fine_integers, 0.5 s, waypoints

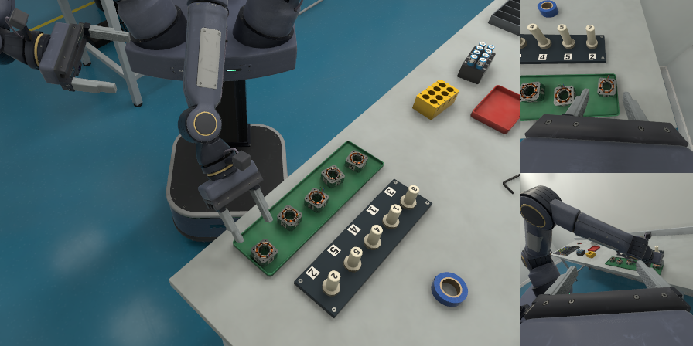R 438 -144 296, 7 99 -14, 97 -10 -22, 110. L 666 105 70, 53 42 -74, 62 -79 0, 62. Camera 1108 115 795, -62 1 -78, 2 100 0
43809,-14445,29567,-14650,-10884,-10320,11000,66599,10533,7040,-25772,-8926,-9944,6188

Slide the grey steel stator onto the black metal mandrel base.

43802,-14395,29577,-14654,-10903,-10323,11000,68995,12197,3647,-25760,-9032,-9884,6188
